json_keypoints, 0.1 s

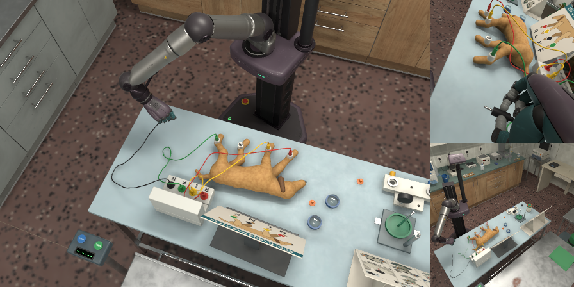R 531 -113 133, -16 -1 -99, 0 100 0, 1, tips 18 34 106, 19 56 108, 7 45 63, -10 43 56, -22 42 51. Camera 1026 688 1547, -32 -35 -88, -64 77 -7
{"arm": {"points": [550.1, -112.0, 251.6, 531.2, -123.2, 133.2, 531.1, -102.0, 133.1], "thumb": [17.7, 34.0, 106.4], "index": [18.8, 55.8, 107.9], "middle": [6.7, 44.6, 63.0], "ring": [-10.2, 43.2, 55.8], "little": [-21.7, 42.0, 51.1]}}

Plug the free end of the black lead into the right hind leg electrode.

{"arm": {"points": [516.0, -52.8, 289.4, 517.9, -63.5, 169.4, 519.8, -43.6, 169.4], "thumb": [18.7, 46.0, 100.4], "index": [21.8, 42.8, 98.9], "middle": [6.8, 44.6, 63.0], "ring": [-10.3, 43.5, 55.5], "little": [-21.1, 41.1, 51.9]}}
